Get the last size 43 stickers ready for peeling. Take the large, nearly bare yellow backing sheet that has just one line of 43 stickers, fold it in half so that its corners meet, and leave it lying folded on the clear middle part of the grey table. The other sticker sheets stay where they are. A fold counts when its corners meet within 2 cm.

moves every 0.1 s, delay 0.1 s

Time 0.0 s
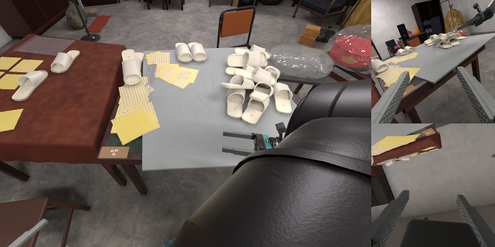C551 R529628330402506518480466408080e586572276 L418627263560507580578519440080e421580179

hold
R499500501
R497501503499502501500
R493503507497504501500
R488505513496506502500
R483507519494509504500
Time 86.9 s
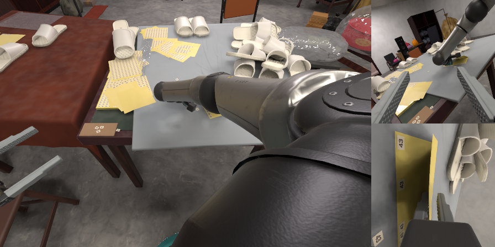C551 R528629385584543534540410516009e516566322 L423582300565500576572529438080e410575192

hold
hold
hold
R500499500497500507500
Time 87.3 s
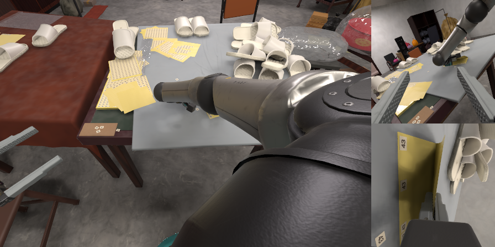C551 R528629385584543534540410516002e515566322 L423582300565500576572529438080e410575192

R502497500494500514500e542483517
R505494500494500517500
R504495499493500517500
R504495499493500517500
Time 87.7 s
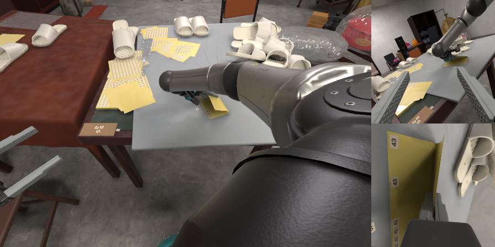C552 R529628385573561531556421523002e529561327 L423581300565500576572529438080e410575192

R504495499493500517500
R505496498493500517500
R505497498493500517500
R504497497493500518500
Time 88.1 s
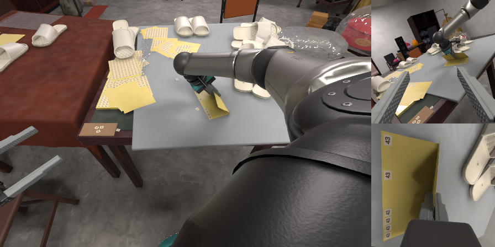C551 R531626384555580523574440531002e544555329 L423581300565500576572529438080e410575192

R504497497493500518500
R504498497493500517500
R503498497493500517500
R503499497493500517500
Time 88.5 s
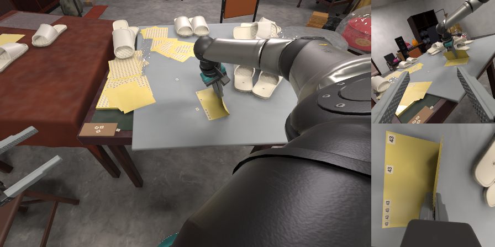C551 R533625382532594513586465536002e556549327 L423581300565500576572529438080e410575192

R503499497493500517500
R503500497493500517500
R502500497494500517500
R501500497494500517500
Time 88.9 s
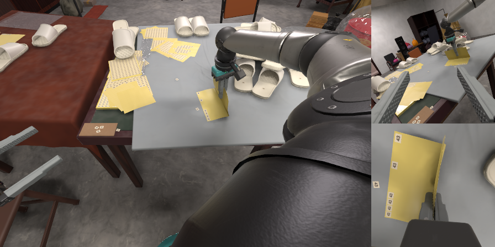C551 R534625381507600503592492539002e564546325 L423581300565500576572529438080e410575192

R500500498493500517500
R501500499494500514500
R501500499496500511500
R501500499498500506500
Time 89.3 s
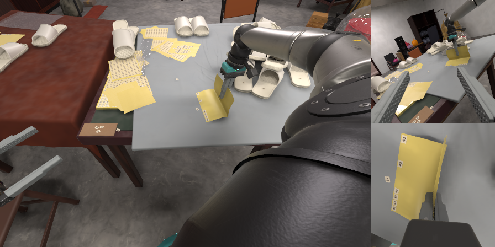C552 R534625380484599494591517538002e566545324 L423581300565500576572529438080e410575192

R500500500499500502500
hold
hold
hold
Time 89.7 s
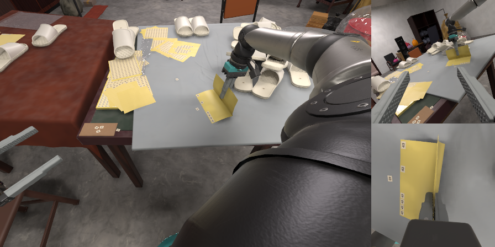C551 R534625380481598492590521538002e566546323 L423581300565500576572529438080e410575192

hold
hold
R505502501498500504500
R509504502497500507500
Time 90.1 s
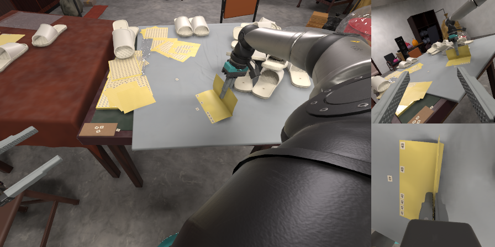C551 R535625380480598492590521538002e566546324 L423581300565500576572529438080e410575192

R511505504498500506500
R511504504499500503500
R510504504
R510505504500500498500
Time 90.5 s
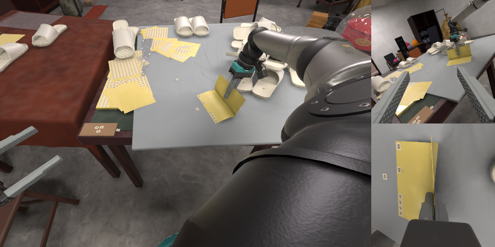C551 R539627382473596489588529537002e563548324 L423581300565500576572529438080e410575192

R510506504501500496500
R508505503502500496500
R506503502
hold
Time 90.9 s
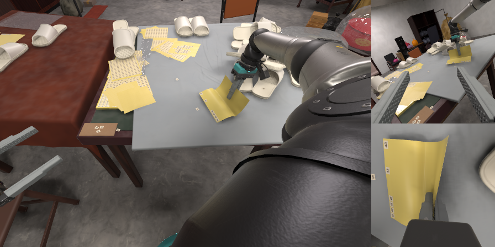C551 R543629383477597490589525537002e561549325 L423581300565500576572529438080e410575192

hold
hold
hold
hold
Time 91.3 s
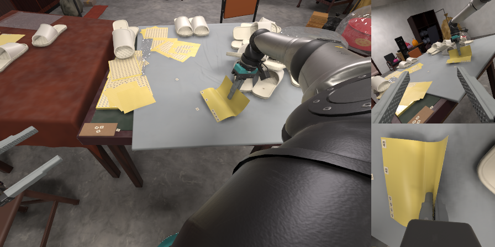C551 R543629384477597491589524537002e561549325 L423581300565500576572529438080e410575192

hold
hold
hold
hold
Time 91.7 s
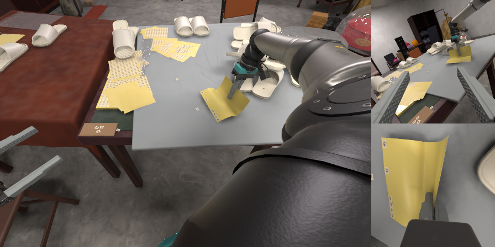C551 R543629384477597491589524537002e561549325 L423581300565500576572529438080e410575192

R500501500500500499500
R502503501501500497500
R504504503503500494500
R505505503504500489500
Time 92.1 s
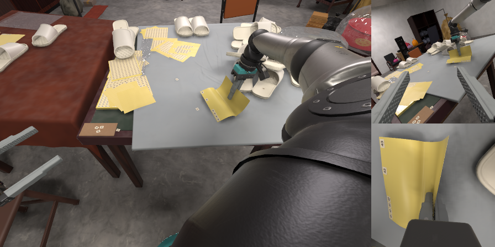C551 R544630384481598492590521538002e561549325 L423581300565500576572529438080e410575192

R504504501506500485500
R502503500507500483500
R502501500507500483500e503493501
R501501501506500483500
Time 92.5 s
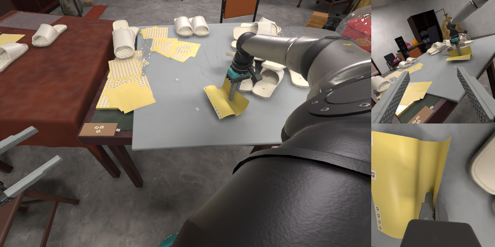C551 R545631384503600501592497539002e564548324 L423581300565500576572529438080e410575193

R501500501506501483500
R501500500507500483500
R501500500507500483500
R500500500507500483500
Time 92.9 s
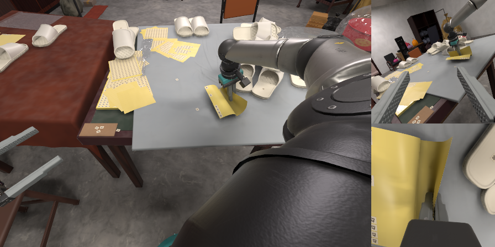C551 R546632385528595512588470537002e563547325 L423582300565500576572529438080e410575193

R500499500506500484500
R500500500504500490500
hold
R501500500
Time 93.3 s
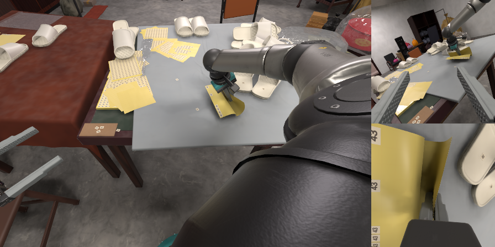C551 R546631385545587519581451534002e558551326 L423582300565500576572529438080e410575193

hold
hold
R500500500
hold
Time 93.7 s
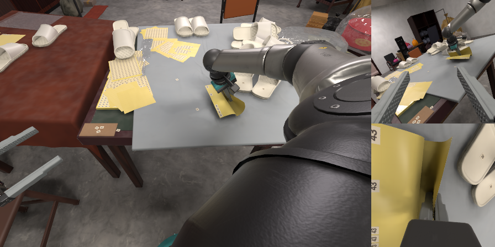C551 R546631385545587519581451534002e558551326 L423582300565500576572529438080e410575192

hold
hold
hold
hold
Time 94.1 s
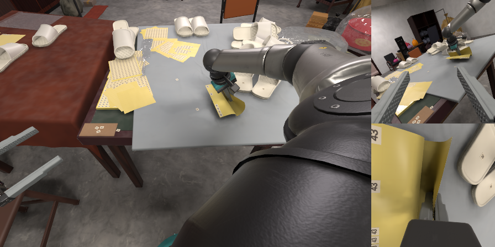C551 R546631385545587519581452534002e558550326 L423582300565500576572529438080e410575193

hold
hold
hold
hold
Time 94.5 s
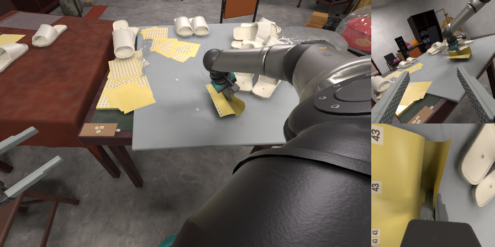C551 R546631385545587519581452534002e558550326 L423582300565500576572529438080e410575193

R499498500501500498500
R497496500501500496500
R494494501501500497500
R493494502501500497500
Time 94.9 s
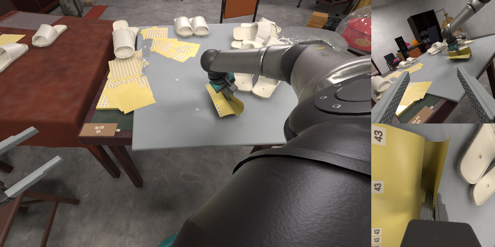C551 R545630385548586520579449533002e557551326 L423582300565500576572529438080e410575193

R492494502502500496500
R491495504502500494500
R491497505503500491500
R491500505505500488500
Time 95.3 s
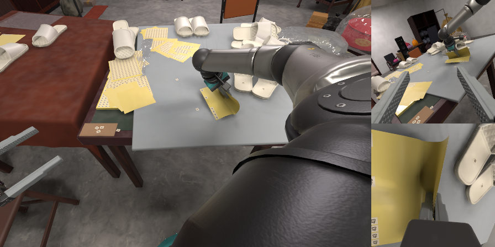C551 R541628386554582522575442532002e553552327 L423582300565500576572529438080e410575193

R492501505506500487500
R493501505505500487500
R494502504505500487500
R495502503505500487500
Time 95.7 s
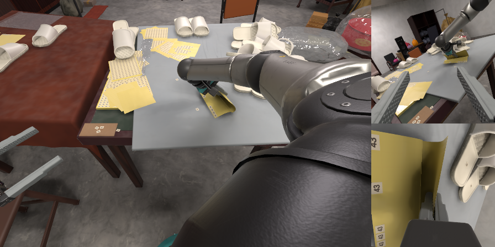C551 R538628388568568528563427526002e541557328 L423582300565500576572529438080e410575192

R495502502505500487500
R496502501505500487500
R497502500505500488500
R497502499504500490500
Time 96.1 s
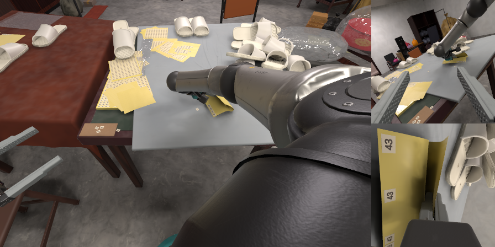C551 R536629389580551532547414520002e527562326 L423582300565500576573529438080e410575192

R498501499503500493500
R499500500502499496500
hold
R500501500500500500500
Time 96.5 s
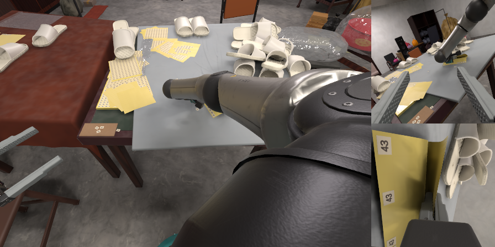C551 R535629389584542535539409516002e518566323 L423582300565500576572529438080e410575193

hold
hold
hold
hold
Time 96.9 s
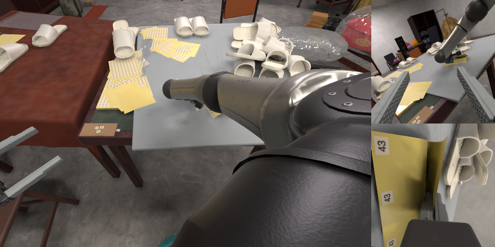C551 R535629389584542535539409516002e518566323 L423582300565500576572529438080e410575193

hold
hold
R501499500500500500510
R501498500
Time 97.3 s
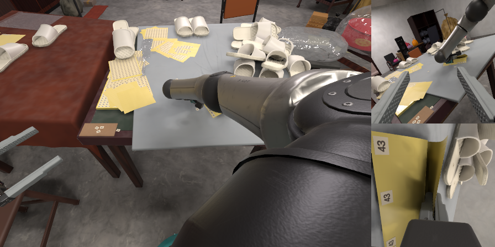C551 R535629389584542535539409516002e518566323 L423582300565500576572529438080e410575193

R501498500
R501497500500500500516
R500497500
R500497500500500500511
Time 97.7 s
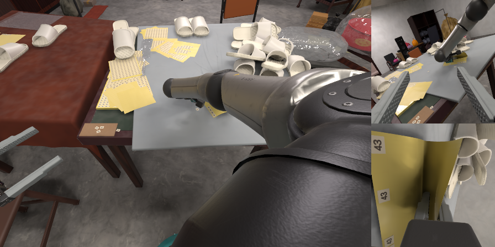C551 R536628389584542535539409516015e520565324 L423582300565500576572529438080e410575193

R497498499
R496498499500500500503
R494499498
R492499497
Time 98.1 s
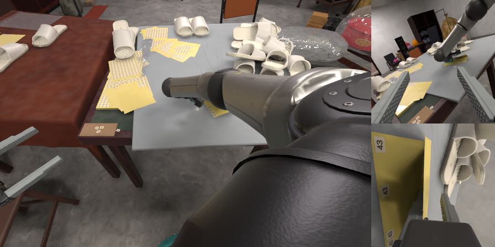C551 R534627389584542535539409516025e521565324 L423582300565500576572529438080e410575193

R491500496
R490500496
R489500495
R489500495
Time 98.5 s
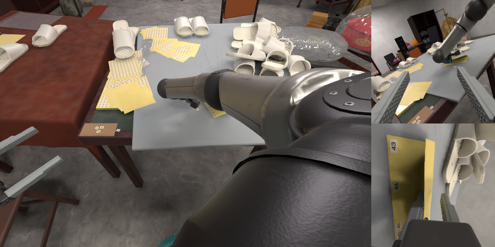C551 R530627387584542535539409516025e518565324 L423582300565500576572529438080e410575193

R489500495
R489500496
R488500496
R489500495
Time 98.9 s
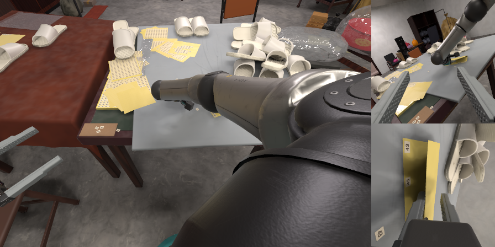C551 R525627385584542535539409516025e515565323 L423582300565500576572529438080e410575193

R490500495
R491500496
R491500496
R491500496
